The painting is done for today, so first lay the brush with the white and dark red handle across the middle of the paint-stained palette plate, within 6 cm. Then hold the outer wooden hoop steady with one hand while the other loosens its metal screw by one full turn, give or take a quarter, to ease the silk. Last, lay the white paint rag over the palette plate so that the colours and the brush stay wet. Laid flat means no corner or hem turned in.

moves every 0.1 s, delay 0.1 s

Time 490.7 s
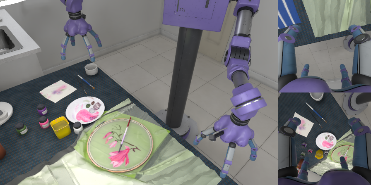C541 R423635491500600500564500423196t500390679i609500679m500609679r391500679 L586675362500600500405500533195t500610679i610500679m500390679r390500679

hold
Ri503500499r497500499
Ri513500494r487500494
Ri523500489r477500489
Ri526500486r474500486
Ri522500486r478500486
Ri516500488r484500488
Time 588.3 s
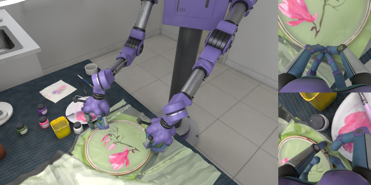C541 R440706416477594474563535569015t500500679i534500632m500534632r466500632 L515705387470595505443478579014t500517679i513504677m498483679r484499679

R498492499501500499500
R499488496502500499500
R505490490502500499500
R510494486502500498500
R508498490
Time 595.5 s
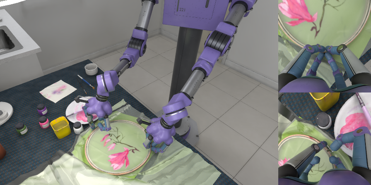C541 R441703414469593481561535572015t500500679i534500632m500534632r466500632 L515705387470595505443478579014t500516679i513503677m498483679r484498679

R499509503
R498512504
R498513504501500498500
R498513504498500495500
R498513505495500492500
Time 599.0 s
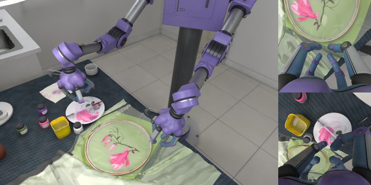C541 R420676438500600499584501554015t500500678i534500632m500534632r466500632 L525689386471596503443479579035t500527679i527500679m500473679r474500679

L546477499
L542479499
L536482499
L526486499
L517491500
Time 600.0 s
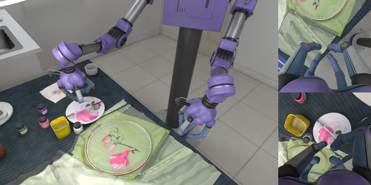C541 R420676438500600500584500554015t500500678i534500632m500534632r466500632 L552674386471596504443479579035t500527679i527500679m500473679r474500679

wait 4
Rt500496502i501500504m500501503r499500505
Rt500471510i517500527m500510522r483500527
Rt500432512i556500544m500537543r444500544
Rt500408502i596500527m500564542r404500527
Rt500424492i591500501m500564524r406500499
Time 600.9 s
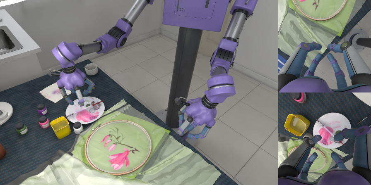C541 R420676438500600500584500554080t500455691i566500670m500554666r434500670 L552674386471596504443479579035t500527679i527500679m500473679r474500679

Ri558500484r441500483
Rt500480492i524500486m500518498r476500485
Ri509500493
hold
Rm500501500
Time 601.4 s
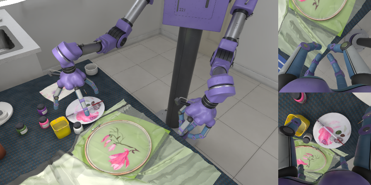C541 R420676438500600500584500554196t500391679i645500659m500609679r355500658 L552674386471596504443479579035t500527679i527500679m500473679r474500679

hold
R497500503500501500500t500514500m500488500
R490500508500502500500t500513500
R480501515500504500500t500511500m500488500
R472503521500506500500t500506500m500489500
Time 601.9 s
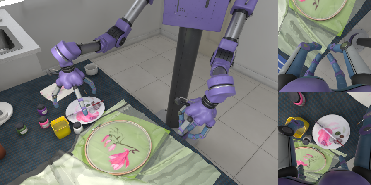C541 R417676440500600500585500552177t500402679i646500658m500598679r355500658 L552674386471596504443479579035t500527679i527500679m500473679r474500679

R466503526500508500500t500505500m500488500
R464503528500508500500t500505500m500488500
R463503528500508500500t500506500m500489500
R463503527500508500500t500507500m500488500
R463503528500508500500t500508500m500488500
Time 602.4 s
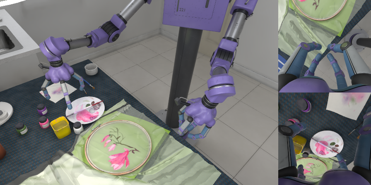C541 R399678454500600500592500540152t500411679i646500658m500582679r355500658 L552674386471596504443479579035t500527679i527500679m500473679r474500679

R463502528500508500500t500508500m500488500
R464504527500508501500t500508500m500488500
R466507525500508501500t500508500m500488500
R471511522500506501500t500508500m500488500
R478514516499504501500t500508500m500488500
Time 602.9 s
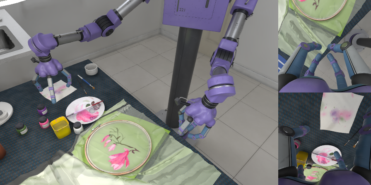C541 R380680469500600501597500526121t500423679i646500658m500564679r355500658 L552674386471596504443479579035t500527679i527500679m500473679r474500679

R486517510499503501500t500511500m500488500
R491520506t500512500m500488500
R494522503t500512500m500488500
R496523501t500512500m500488500
R497522501t500512500m500487500
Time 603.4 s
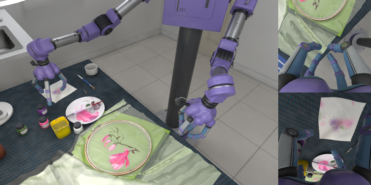C541 R374691473500600500597500523088t500440679i646500658m500547679r355500658 L552674386471596504443479579035t500527679i527500679m500473679r474500679

R498520500t500513500m500487500
R498515500t500513500m500488500
R499507500t500513500m500494500
Rt500513500m500496500
Rt500510500
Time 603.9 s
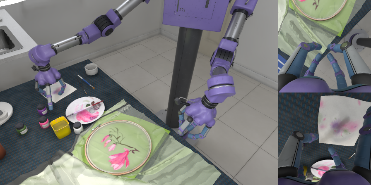C541 R373698473500600500597500523052t500460679i646500658m500532679r355500658 L552674386471596504443479579035t500527679i527500679m500473679r474500679

Rt500504497i499500501m500490496r501500501
Rt500505500i500500499m500499500r499500500
R500503501t500504499i499500500m500495498r501500501
R500508501t500502501i501500499m500502501r499500500
R500512502t500501499m500498499
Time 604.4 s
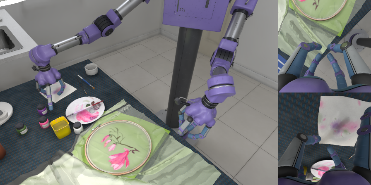C541 R373699474499600500597501523037t500470678i641500662m500526678r355500658 L552674386471596504443479579035t500527679i527500679m500473679r474500679

R500513501t500506497i502500498m500491496r504500503
R500513502t500501500i504500497m500499500r500499500
R500513502t500504499i501500499m500495498r503500503
R500510501t500506498i497500502m500492496r507500506
R500505500t500499502i503500498m500506503r499500499
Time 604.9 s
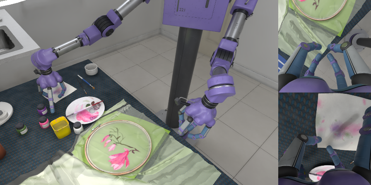C541 R373706475500600500597500523029t500474677i644500660m500522676r356500659 L552674386471596504443479579035t500527679i527500679m500473679r474500679

Rm500508504
hold
Rt500495502m500505502r497500497
Rt500495502m500505502
Rt500502501m500498501
Rt500503501
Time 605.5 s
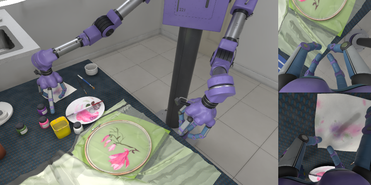C541 R373706474499600500597501523032t500474678i646500658m500525678r354500658 L552674386471596504443479579035t500527679i527500679m500473679r474500679

Rt500504501m500497501
R501503501t500505500m500496500
Rt500505500m500495500
Rt500506500m500495500
Rt500505500m500495500
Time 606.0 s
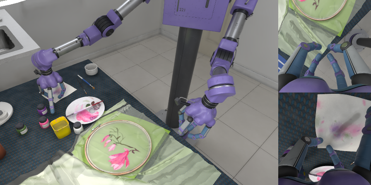C541 R372706474499600499597501523021t500480679i646500658m500521679r354500657 L552674386471596504443479579035t500527679i527500679m500473679r474500679

Rt500506500m500495500
R501504501501500499500t500506500m500495500
Rt500506500m500495500
Rt500500499m500494500
R502504501m500494499
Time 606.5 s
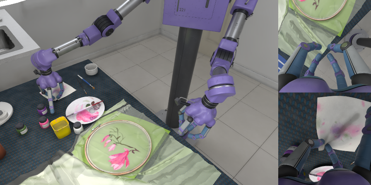C541 R372706474499600500597501523007t500488680i646500658m500514679r354500657 L552674386471596504443479579035t500527679i527500679m500473679r474500679

Rm500494499
Rt500506498i499500501m500494496r501500501
Rt500512495i494500505m500488492r505500505
Rt500516492i492500506m500483487r508500506
Ri492500506m500483488r508500506
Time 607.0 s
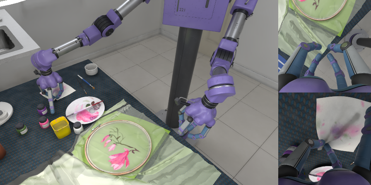C541 R372706474500600500597500523000t500490678i643500660m500509677r356500659 L552674386471596504443479579035t500527679i527500679m500473679r474500679

Ri492500506r508500506
Ri492500506r508500506
Ri492500505r508500505
Ri492500505r508500505
Ri492500505r508500505
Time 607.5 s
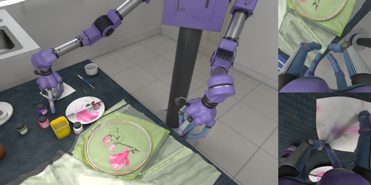C541 R372706474499600500597501523000t500491677i630500669m500509677r370500669 L552674386471596504443479579035t500527679i527500679m500473679r474500679

Ri492500505r508500505
R501499500i492500504r509500505
R502493500i491500504r508500504
R502488500i493500503r506500503
R502485500r504500502
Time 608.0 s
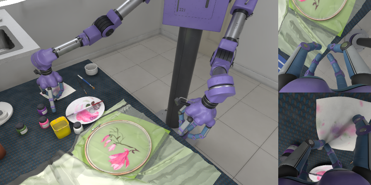C541 R373704474500600500597500523000t500491677i618500675m500509677r381500676 L552674386471596504443479579035t500527679i527500679m500473679r474500679

R505485498500499500500r503500501
R508485496500498500500
R511485495500497499500
R513485494500495499500
R514487493500494500500
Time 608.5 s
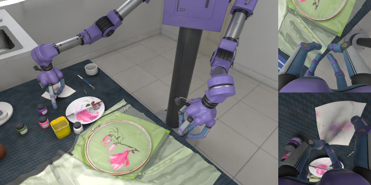C541 R377696472500600500597500526000t500491677i616500677m500509677r385500677 L552674386471596504443479579035t500527679i527500679m500473679r474500679

R513489493500495500500
R510492495500497499500
R505496498
hold
hold
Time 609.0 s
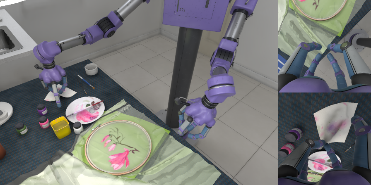C541 R382692470500600500595500532000t500491677i616500677m500509677r385500677 L552674386471596504443479579035t500527679i527500679m500473679r474500679

hold
R507497496500497500500
R515495492500494500500
R520494489500493500500
R521494488500492500500
